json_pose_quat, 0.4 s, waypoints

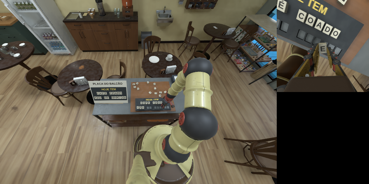R 435 -114 85, 0 -1 -100, 48 -88 1, 24. Base. Head -1 59. Camera 46 188 1069, 51 -1 -86, -3 -100 0
{"arm": {"position": [0.435, -0.114, 0.085], "rotation": [0.007, 0.969, 0.245, 0.000], "gripper": 0.024}, "base": [0.000, 0.000, 0.000], "head": [-0.026, 1.034]}

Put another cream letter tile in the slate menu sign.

{"arm": {"position": [0.434, -0.005, 0.083], "rotation": [-0.002, 0.998, 0.064, 0.001], "gripper": 0.021}, "base": [0.000, -0.001, -0.001], "head": [-0.028, 1.033]}
